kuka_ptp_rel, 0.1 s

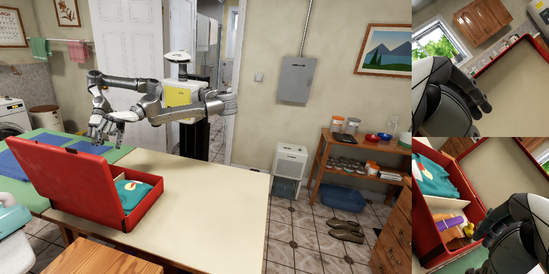R joints 85 69 -98 121 24 -31 65, 664 -137 993, 35 5 -93, 66 70 28, 39, tips 14 23 134, 26 78 136, 7 78 135, -11 44 71. L joints 86 62 -84 97 27 -38 81, 837 185 1148, 55 -11 -83, -80 19 -56, 51, tips 9 5 134, 25 -62 136, 7 -62 135, -11 -43 71. Torso joints 681. Base. Camera 1296 852 1497, -81 -43 -40, -48 87 4

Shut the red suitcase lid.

R: PTP_REL {A1 -0.72, A2 0.39, A3 0.16, A4 1.05, A5 -1.94, A6 0.92, A7 -1.29}
L: PTP_REL {A1 -0.06, A2 -0.88, A3 0.79, A4 -1.83, A5 -1.36, A6 -1.14, A7 0.77}
L: GRIP(50.7)
